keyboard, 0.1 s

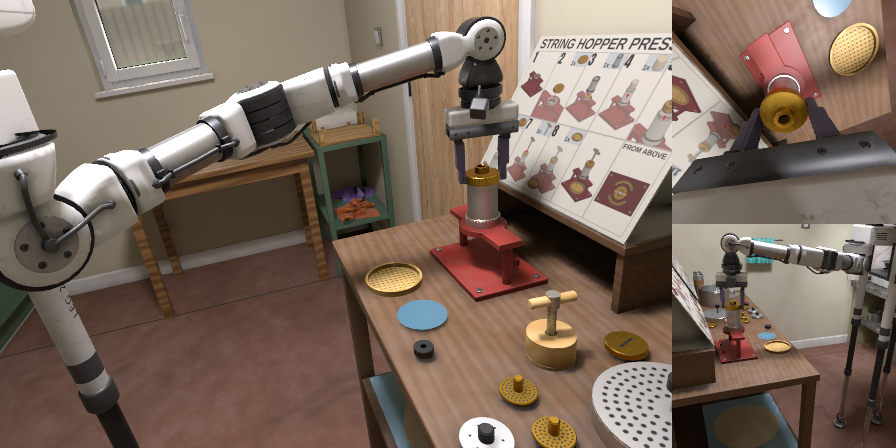R 221 275 764, 0 100 0, -100 0 7, 59. Base. Camera 467, -6 40 92, 99 15 0

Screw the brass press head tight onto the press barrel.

> e12 x10
